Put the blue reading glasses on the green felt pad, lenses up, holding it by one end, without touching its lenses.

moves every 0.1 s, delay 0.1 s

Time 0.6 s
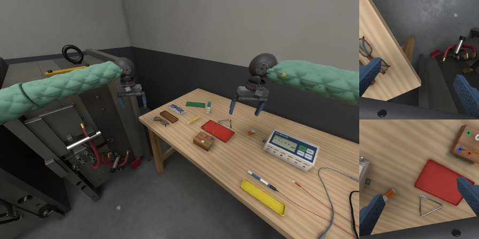C538 R576588369500600499402500519110e680548299 L437596394500600500400500491110e342557313

R455503547501534499500e461490559
R455503547501535500495e457491557
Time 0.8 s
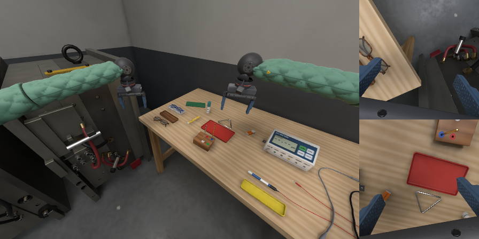C538 R567589379500600499409500542110e672546310 L437596394500600500400500491110e342557312

R456503547501535500500
R456504547501535500495 L500498498
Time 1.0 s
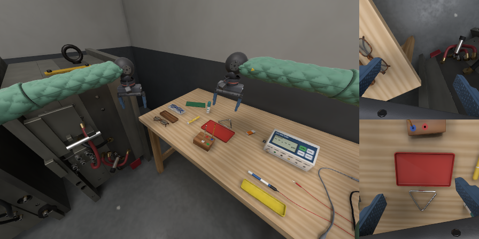C538 R558590389500600499422501563105e664544320 L438596393500600500400500491110e342557312

R456503547501534500500
R456504547501534500495e450498546
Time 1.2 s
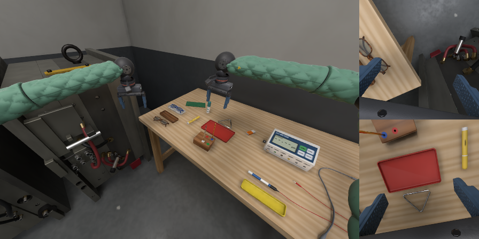C538 R550591398500600499440501580100e655543330 L438596393500600500400500491110e342557312

R456505547501535500500e448497543
R455506548501535500495e446500541
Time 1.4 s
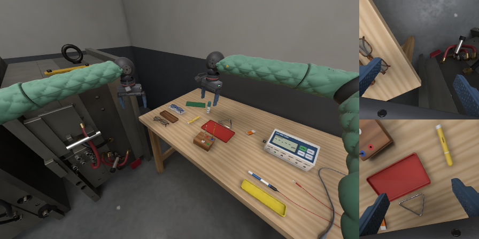C538 R540592408500600499462501592095e645542338 L438596393500600500400500491110e342557312

R457508547501534500500e445503538
R456509547501535500495e441504537
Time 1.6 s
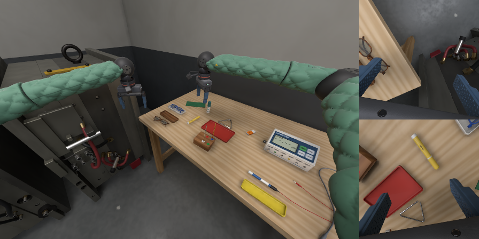C538 R532594418501600499485501599090e635542345 L438596393500600500400500491110e342557312

R458512546501535500500e441505533
R459516545502535500500
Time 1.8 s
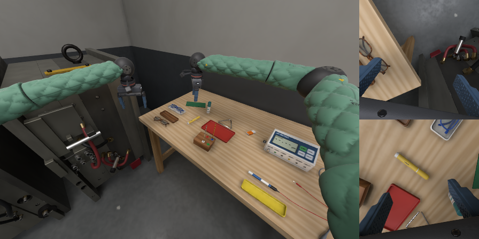C538 R523597427500600499510501600085e624542351 L438596393500600500400500491110e342557312

R462523543502534500500
R467528537501531500500
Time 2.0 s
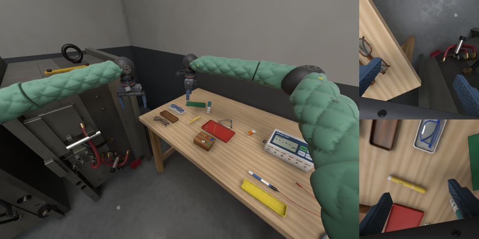C538 R515601437501600499534501594085e613544356 L438596393500600500400500491110e343557312

R474533530501529500500
R482533522501525500500
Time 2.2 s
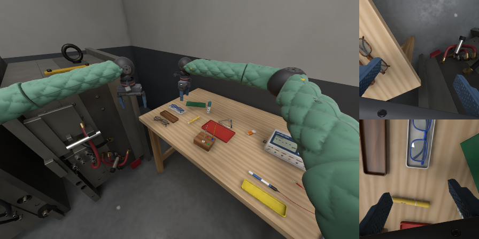C538 R509608443501600499552501585085e605547360 L438596393500600500400500491110e343557311

R488531516501521501500
R492525511501517501500
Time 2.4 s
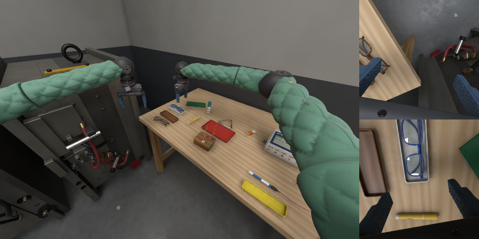C538 R506615447500600499565501576085e600551361 L438596393500600500400500491110e343557311

R494519507501511500500
R496513505501505500500
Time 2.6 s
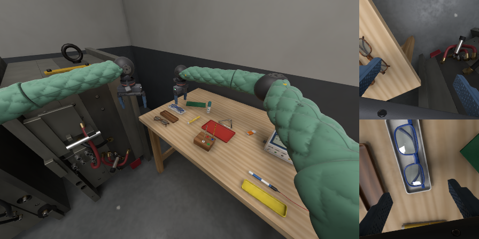C538 R504620449500600499572501569085e597553362 L438596393500600500400500491110e343556311

R498505503
hold
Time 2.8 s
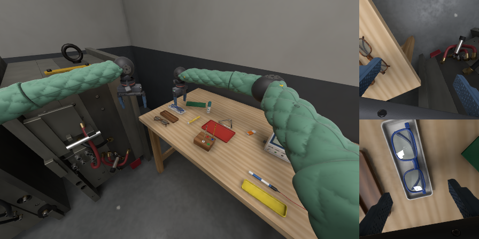C538 R504622450500600499573500569085e596554363 L438596393500600500400500491110e343557311

hold
R501499499
hold
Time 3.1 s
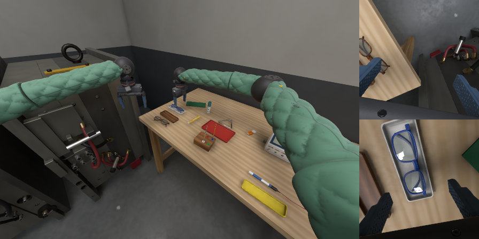C538 R503622450500600500573500569085e596554363 L438596393500600500400500491110e343557312

hold
R502498498
hold
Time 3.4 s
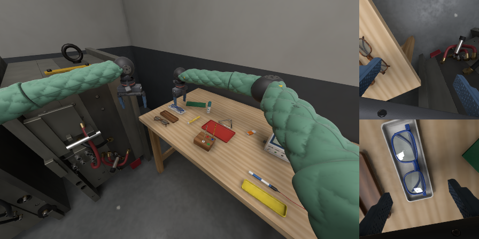C538 R504622450500600500573500569085e596554363 L438596393500600500400500491110e343557312

hold
hold
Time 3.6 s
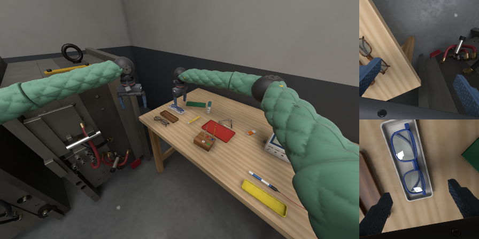C538 R504622449500600500573500569085e597554363 L438596393500600500400500491110e343557312

R504500495500500500477
R509504490500500500460
R516509484500500500460
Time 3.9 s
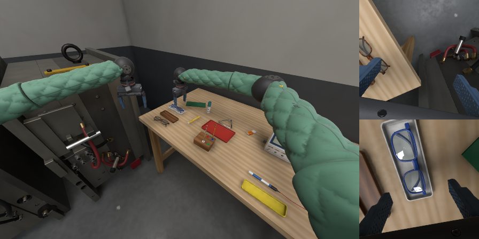C538 R504622448500600500573500569085e599554362 L438596393500600500400500491110e343557312

R521513481500499500460
R518516483500499500464
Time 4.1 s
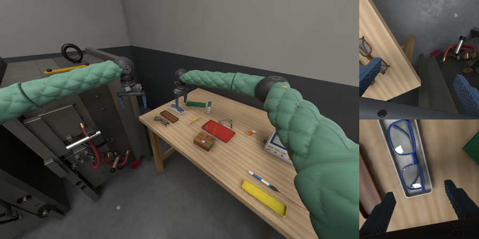C538 R508624445500600500573500569053e604555360 L438596393500600500400500491110e343557312

R514518488
R506518494
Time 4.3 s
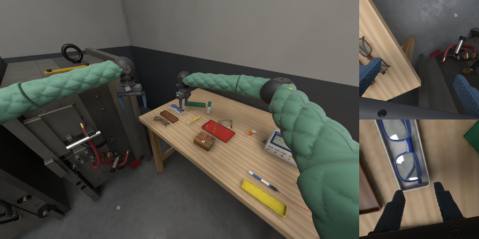C538 R511628442500600500572500569035e607557360 L438596393500600500400500491110e342557312

R502515498 L500499499
R499511499
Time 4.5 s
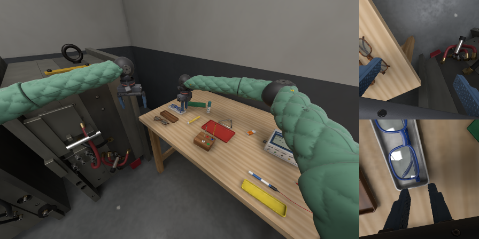C538 R512632442500600500572500569028e608559359 L438596393500600500400500491110e342557312

R500506499
hold
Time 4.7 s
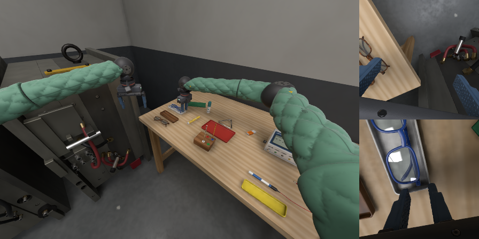C538 R512634441500600499572500569028e607560359 L438596393500600500400500491110e343557311

R501499499
L501498499
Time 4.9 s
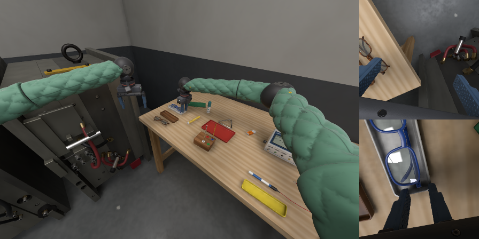C538 R512635441500600500572500569028e607560359 L438596393500600500400500491110e342557311

R501499500
R501499500500500500492
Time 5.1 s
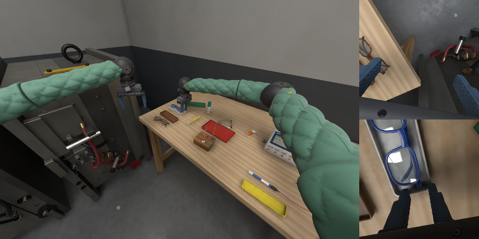C538 R512635442500600500572500569028e607560360 L438596393500600500400500491110e342557311

R501500501
R500500501
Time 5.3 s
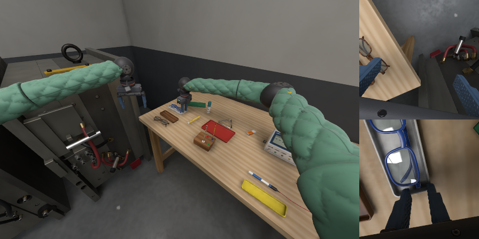C538 R512635442500600499572500569020e607560360 L438596393500600500400500491110e342557311

hold
hold
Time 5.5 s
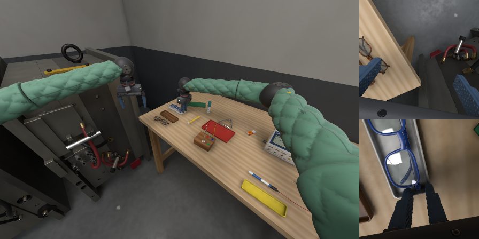C538 R511635442500600499572500569020e607560360 L438596393500600500400500491110e342557311

R501498500500500500480
hold
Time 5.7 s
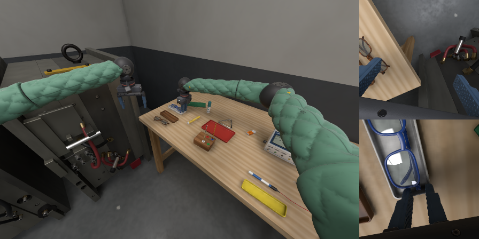C538 R511635442500600499572500569006e606560360 L438596393500600500400500491110e342557311

hold
hold
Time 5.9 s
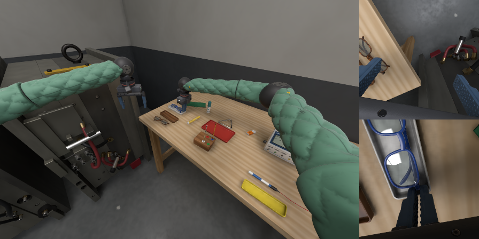C538 R511635442500600499572500569006e606560360 L438596393500600500400500491110e343557311

R501497499
R501492499
R502485500
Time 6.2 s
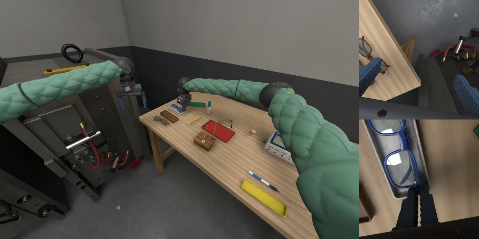C538 R511634442500600499572500569006e606560360 L438596393500600500400500491110e343557311

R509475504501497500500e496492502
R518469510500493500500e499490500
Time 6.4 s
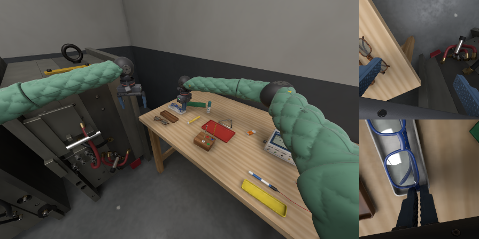C538 R512630443501600500571500570006e607558359 L438596393500600500400500491110e343557311

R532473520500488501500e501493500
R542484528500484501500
